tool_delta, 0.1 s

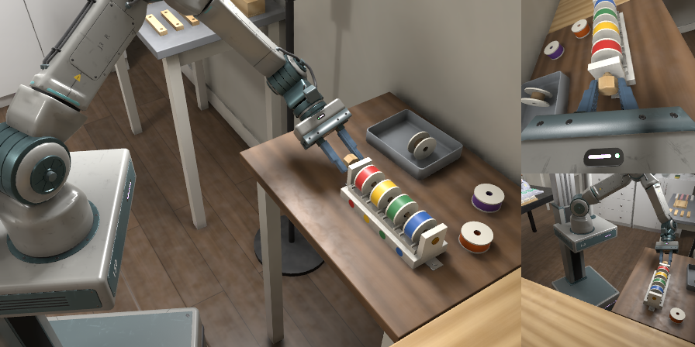R 149 755 835, 55 52 -65, -83 26 -49, 30. Camera 1591, -3 68 73, 100 4 0

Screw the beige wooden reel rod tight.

R501500503521501535490
